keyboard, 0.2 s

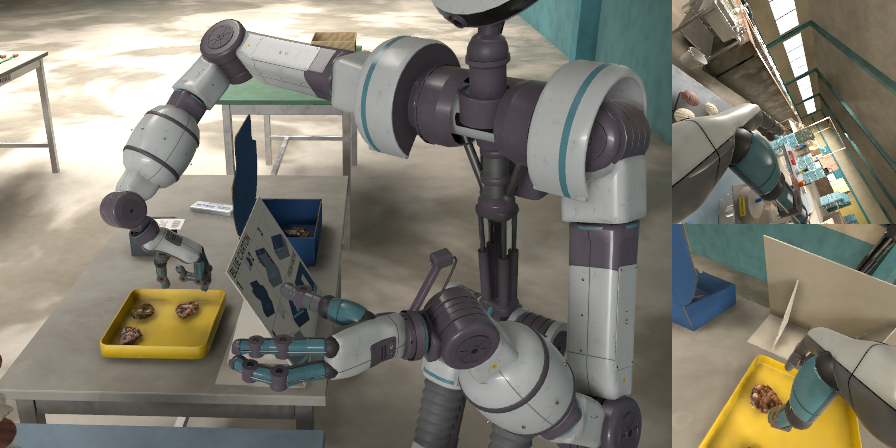R -367 846 1649, -5 97 24, 100 6 -4, 47, tips 21 12 153, 21 104 155, 9 54 92. L -87 490 850, -94 -11 32, 33 -8 94, 119, tips 21 13 152, 30 -130 154, 6 -130 154. Base. Camera 942, 0 39 92, 100 1 0

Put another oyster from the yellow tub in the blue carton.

R> a3 f15 w7 e2
